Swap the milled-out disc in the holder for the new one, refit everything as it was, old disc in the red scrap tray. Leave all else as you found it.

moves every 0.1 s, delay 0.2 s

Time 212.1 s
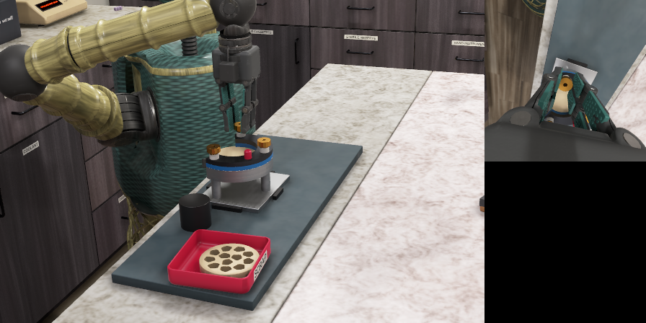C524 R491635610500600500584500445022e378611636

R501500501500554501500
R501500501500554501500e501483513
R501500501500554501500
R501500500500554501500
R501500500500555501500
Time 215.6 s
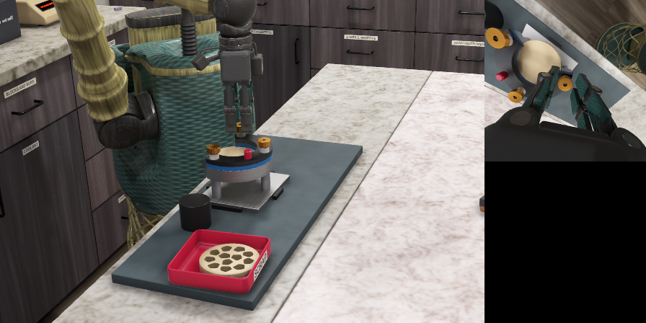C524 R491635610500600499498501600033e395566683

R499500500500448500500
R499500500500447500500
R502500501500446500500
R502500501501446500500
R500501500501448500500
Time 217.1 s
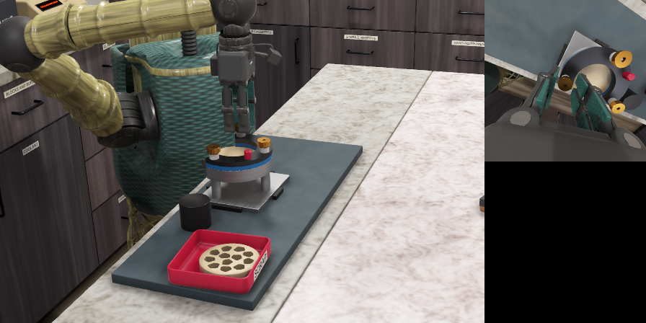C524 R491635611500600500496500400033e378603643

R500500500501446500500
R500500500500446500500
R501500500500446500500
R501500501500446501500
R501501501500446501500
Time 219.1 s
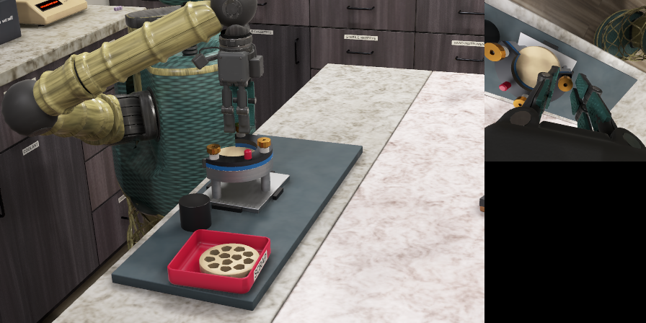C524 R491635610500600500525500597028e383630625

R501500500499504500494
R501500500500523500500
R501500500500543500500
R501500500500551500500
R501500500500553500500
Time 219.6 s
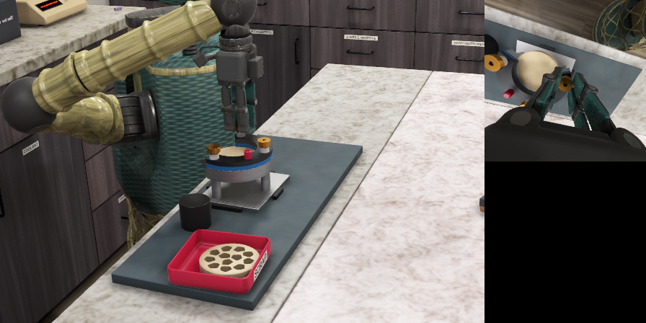C524 R491635610500600500547500588022e383628626

R501500501500554500500e496486509
R501500501500554501500
R501500501500553501500
R501500501500553501500
R501500500500553501500
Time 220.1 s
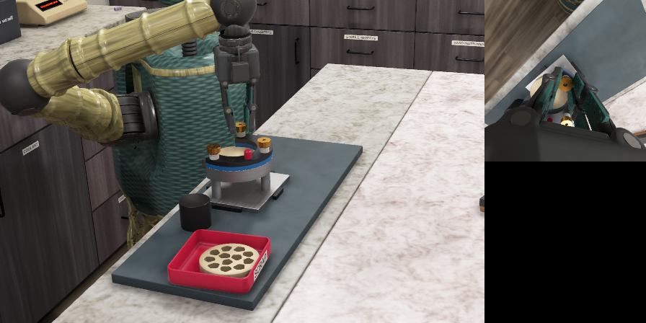C524 R491635610500600500600500497022e379618632

R501500500500553501500
R501500500500554501500e499485510
R501500500500554501500
R501500500501553500500
R501500500501554500500
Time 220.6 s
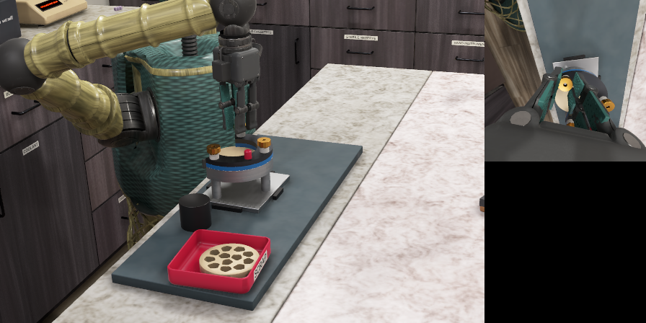C524 R491635610500600500551500414022e378609638

R501500500501554500500
R501500500501554500500
R501500500501553500500
R501500500501554500500
R501500500501554500500
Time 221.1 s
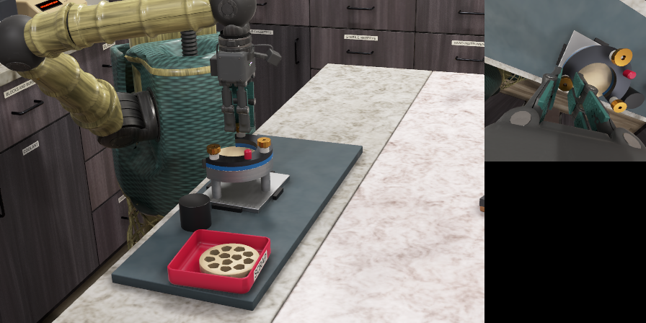C524 R491635610500600500463500407022e378600645

R501500500500554500500
R501500500500554500500e505481517
R501500500500555500500
R501500500500555500500
R501500500500555501500
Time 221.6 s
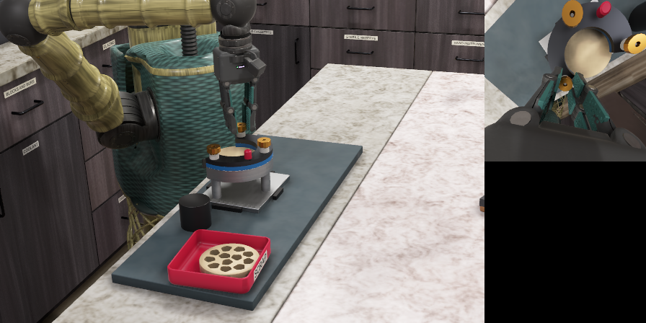C524 R491635610500600500400500491022e380587656

R501500500500555501500
R500500500500556501500
R500500500500556501500
R500500500500557501500
R500500500500557501500
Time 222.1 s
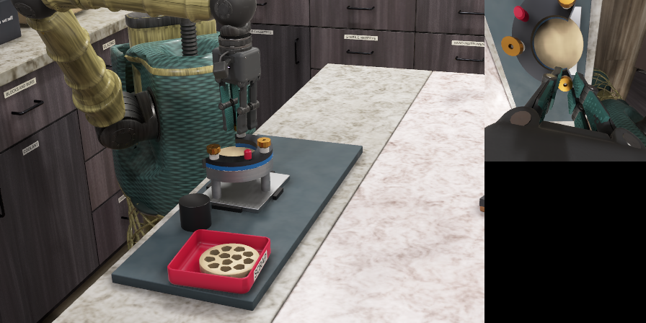C524 R491635610500600500438500578023e386576669

R501500500500557501500
R501499500499555501500
R500499500499551501500
R500499500499532500495
R500499500499512500500
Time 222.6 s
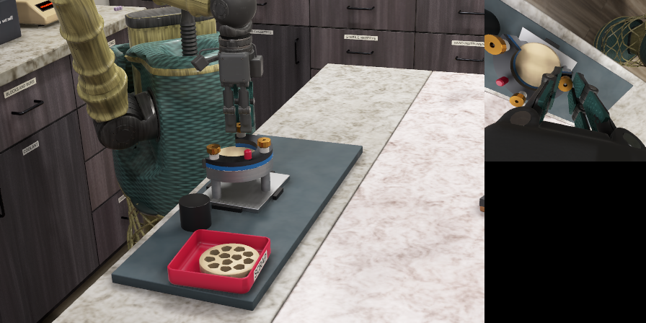C524 R491635610500600501534499594023e397565685

R500499500500503500494
hold
hold
hold
R500499500500500500490
hold
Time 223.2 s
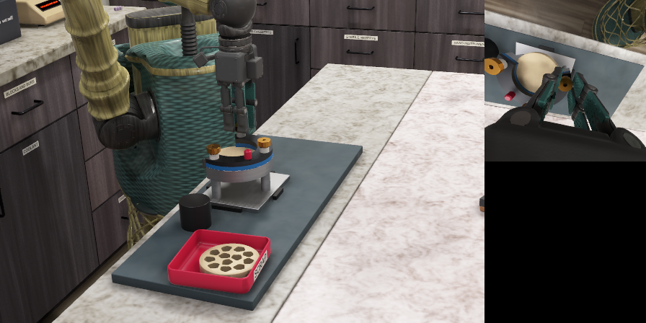C524 R491635610500600500543500590022e399564687

R500499500500504500500
R500499500500510500500
R500499500500512500500e511495510
R500499500500508501500
hold
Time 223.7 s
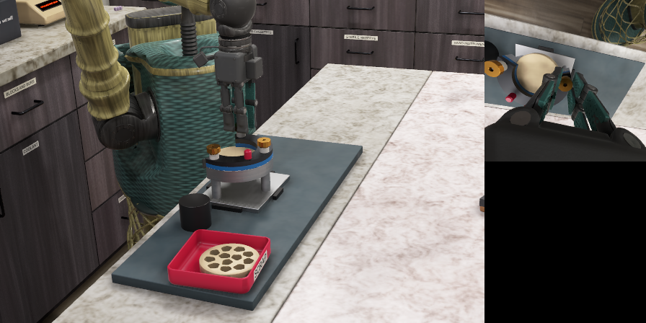C524 R491635610501600500548499588021e400564688

hold
R500499500499502500517
hold
R500499500500501500500
hold
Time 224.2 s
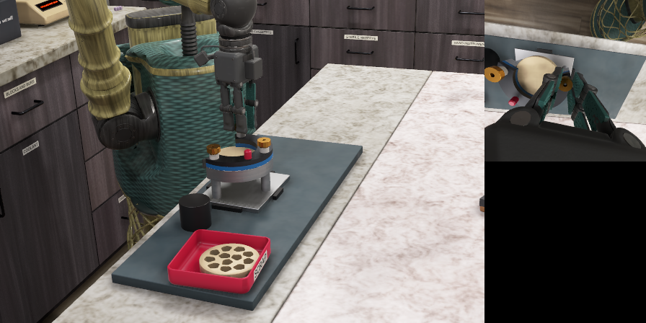C524 R491635610500600500554500584022e402563690

R501494501
R500483501
R498467502500493500500e492501499
R495453503500483500500e476508486
R487448506500478500500e462514477
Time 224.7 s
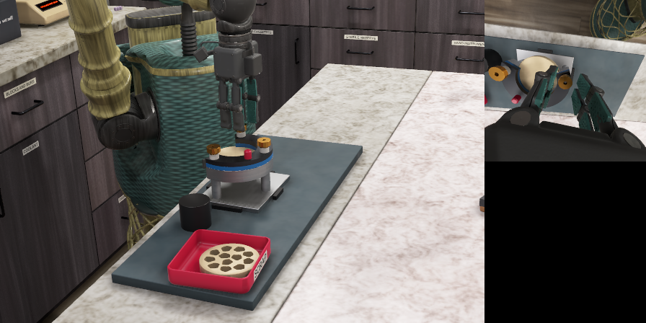C524 R491632610500600500554500584038e402562690

R477450509500477500500e461511485
R475460511500480500500e471505498
R482472511500486500500e482502503
R490484506500492500500
R496495501
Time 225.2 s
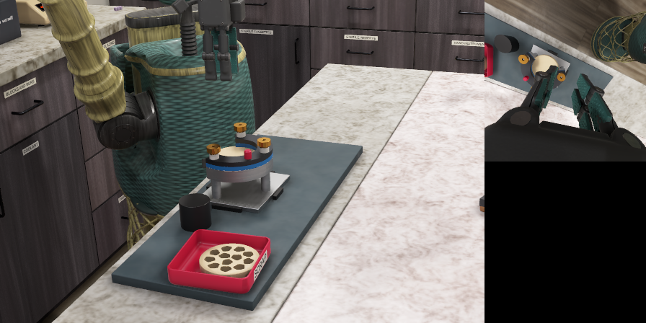C524 R482607614500600500521500598038e386566684

hold
R501500501
hold
hold
hold
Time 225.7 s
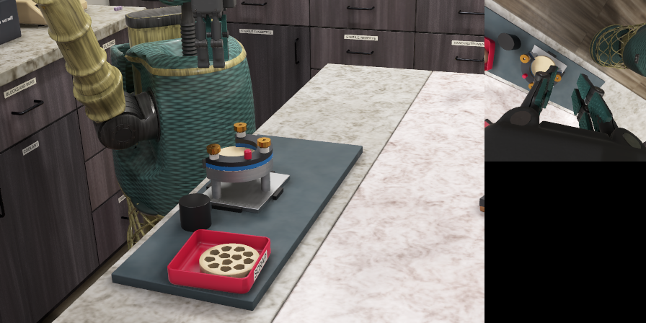C524 R480603616500600500514500599038e383567685

R500500500
hold
hold
hold
hold
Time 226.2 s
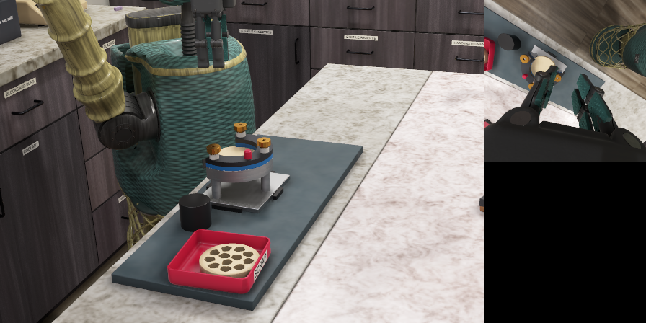C524 R479603615500600500514500599038e383567685

hold
hold
hold
hold
hold
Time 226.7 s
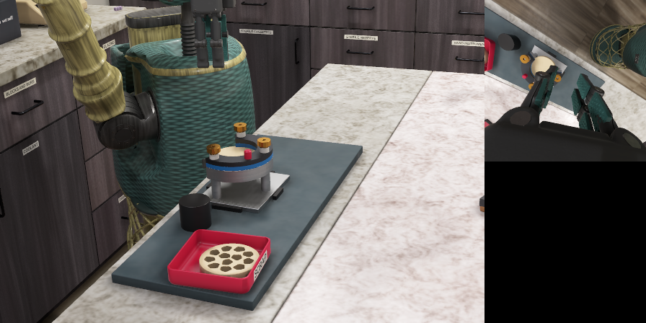C524 R479603615500600500514500599038e383567685

done
